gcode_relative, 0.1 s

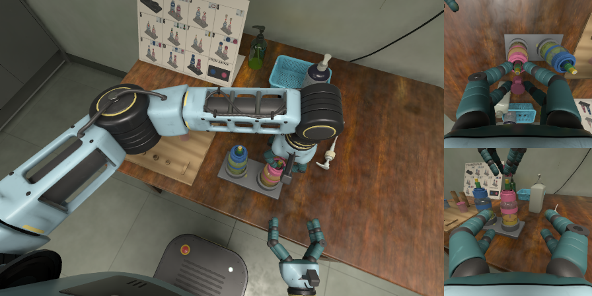R 325 -193 131, 94 33 -7, 33 -94 0, 82, tips 19 -49 131, 19 49 131, -19 49 131, -19 -49 131. L 449 -113 210, 5 0 -100, 2 100 0, 14, tips 19 16 131, 19 -15 131, -19 -16 131, -19 16 131. Base. Camera 211 -41 711, 39 14 -91, 36 -93 1

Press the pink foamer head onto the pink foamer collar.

T1 G91 G1 X0.0 Y0.0 Z0.0 A0.0 B0.0 C0.0 S82.4
T2 G91 G1 X-2.0 Y0.0 Z-0.4 A0.0 B-0.2 C0.0 S14.2
